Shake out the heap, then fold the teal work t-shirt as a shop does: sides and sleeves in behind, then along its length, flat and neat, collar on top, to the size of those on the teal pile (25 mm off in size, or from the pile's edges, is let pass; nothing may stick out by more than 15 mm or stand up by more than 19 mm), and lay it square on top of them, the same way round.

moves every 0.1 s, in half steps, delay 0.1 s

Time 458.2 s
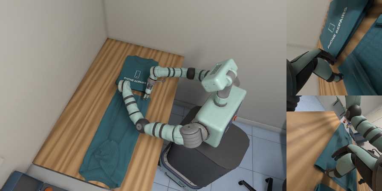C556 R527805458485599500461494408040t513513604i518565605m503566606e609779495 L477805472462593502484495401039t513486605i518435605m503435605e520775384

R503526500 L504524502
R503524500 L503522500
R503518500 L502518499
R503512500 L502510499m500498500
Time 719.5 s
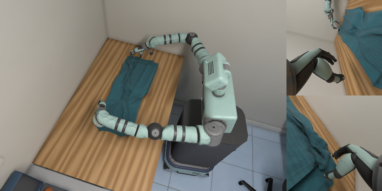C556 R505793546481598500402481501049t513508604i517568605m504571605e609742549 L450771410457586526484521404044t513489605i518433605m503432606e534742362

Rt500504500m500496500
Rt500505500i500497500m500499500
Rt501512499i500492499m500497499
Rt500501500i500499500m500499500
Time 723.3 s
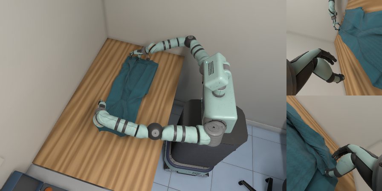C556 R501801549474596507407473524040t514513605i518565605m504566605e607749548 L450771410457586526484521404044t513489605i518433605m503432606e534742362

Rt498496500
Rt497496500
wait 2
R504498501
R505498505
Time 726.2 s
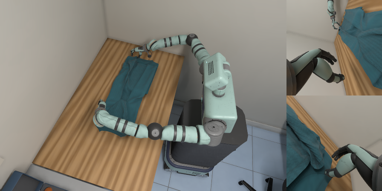C556 R503796554473596506406472521040t512513605i518565605m504566605e610745549 L450771410457586526484521404044t513489605i518433605m503432606e534742362

R498468484501492490500
R492472475499484482500t500497500i500503500m500502500
R490474471499480478500m500502500e464492489
R491474467499480478500t500498500i500502500m500503500e460494488
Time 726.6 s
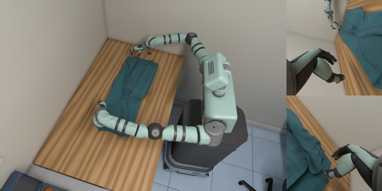C556 R502791550482598504403482513044t512511605i518568605m504567605e607742548 L450771410457586526484521403044t513489605i518433605m503432606e534742362

R491472467499480478500t500497500i500502500m500503500e453498484
R491474467499480476500i500502500
R492474469499480478500t500497500i500503500m500503500
R494476471499482480500
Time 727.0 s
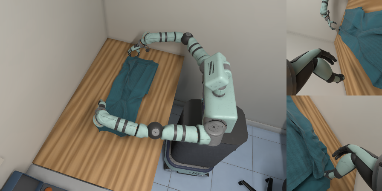C556 R500786542501600501400501495050t512508605i518570605m504571605e596741545 L450771410457586526484521404044t513489605i518433605m503432606e534741362

R497484480498488486500
R501492492499496496500
hold
hold
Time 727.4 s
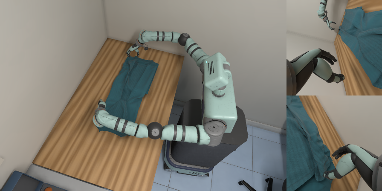C556 R499784540507600501401507490052t512507605i518572605m504572605e593741543 L450771410457586526484521404044t513489605i518433605m503432606e534741362

R502496498
hold
R498496484
R493496463
R489496449
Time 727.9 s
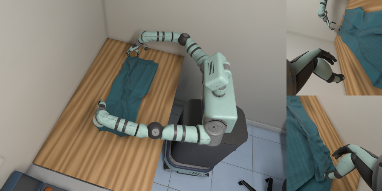C556 R499784538507600501401507490052t512507605i518572605m504572605e592741543 L450771410457586526484521403044t513489605i518433605m503432606e534741362

R486496443
R490496455
R497496478
hold
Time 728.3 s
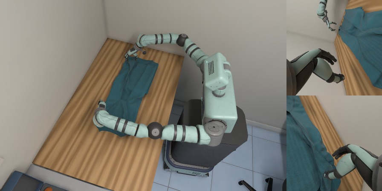C556 R496784528507600501401507490052t512507605i518572605m504572605e589741541 L450771410457586526484521404044t513489605i518433605m503432606e534741362

hold
hold
hold
R508502513501508508500t501500500i500499500
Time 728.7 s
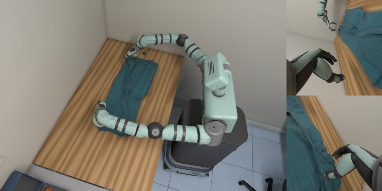C556 R496784528507600501401507490052t512507605i518572605m504572605e589741541 L450771410457586526484521404044t513489605i518433605m503432606e534741362

R512508527502514516500t501502500i500498500m500497500
R515510532501516520500t501505500i500497500m500498500
R517510532501516520500t500502500
R514510530501516520500t500503500i500497500m500499500
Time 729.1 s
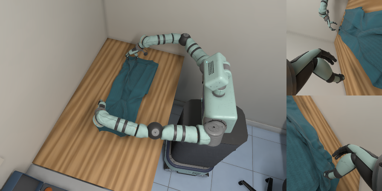C556 R497786533497600501400497499049t513509605i518570605m504570605e595741544 L450771410457586526484521404044t513489605i518433605m503432606e534741362

R512508531501516520500t500509499i500493500m500496500
R514508530503516520500t500501500i500499500m500499500
R514510530503516520500t500506500i500495500m500497500
R514510530501516520500t500498500i499500500
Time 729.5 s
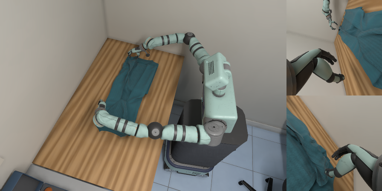C556 R500789542480598504403480513040t513514604i518566605m504568605e605742548 L450771410457586526484521404044t513489605i518433605m503432606e534741362

R514510526501514520500i499500500m500497500
R508516515502508512500i500501500
R503522504m500499500
R500524498
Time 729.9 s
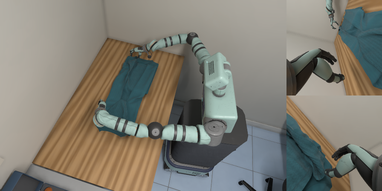C556 R501793547470595507407469520039t513513604i517565605m504565605e609744549 L450771410457586526484521404044t513489605i518433605m503432606e534741362

R499520496
R501510496
hold
hold
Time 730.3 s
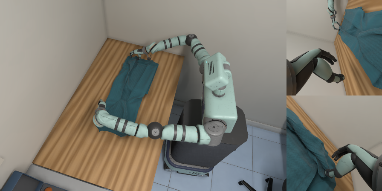C556 R501797547470595507407469520039t513513604i518565605m504565605e608746549 L450771410457586526484521404044t513489605i518433605m503432606e534741362

hold
R502500498
R499504496
R499506496
R499506496
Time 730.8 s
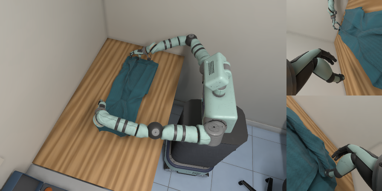C556 R501798546470595507407469520039t513513604i518565605m504565605e608747548 L450771410457586526484521403044t513489605i518433605m503432606e534741362

R499504496
R499504496
R501504496
R501504496e490502497
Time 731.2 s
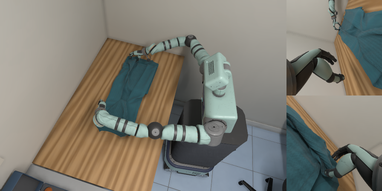C556 R500800546470595507407469520039t513513604i518565605m504565605e607748548 L450771410457586526484521404044t513489605i518433605m503432606e534741362

R502502498
hold
hold
hold
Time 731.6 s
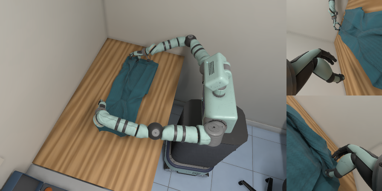C556 R500801546470595507407469520039t512513604i518565605m504565605e607748548 L450771410457586526484521404044t513489605i518433605m503432606e534742362

hold
Rt501500501
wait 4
R504502497t501499500
R508502499500498500500
R510502499
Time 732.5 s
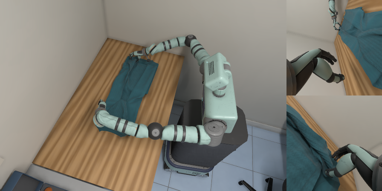C556 R501801546470595506407470520037t512515605i518565605m504565605e607747548 L450771410457586526484521404044t513489605i518433605m503432606e534742362

R512500498500498502500t501497500
R512500498
R512500498500498500500t500494500
R512498498500496500500
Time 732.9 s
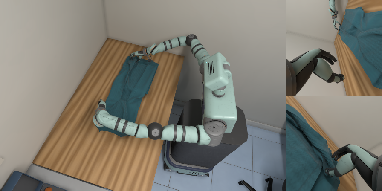C556 R502801546470595506407469518036t513517604i518565605m504565605e609746549 L450771410457586526484521404044t513489605i518433605m503432606e534742362

R512498498t500493501
R512500498500498500500t500493501
R512500498
R512500498500498500500t499493500
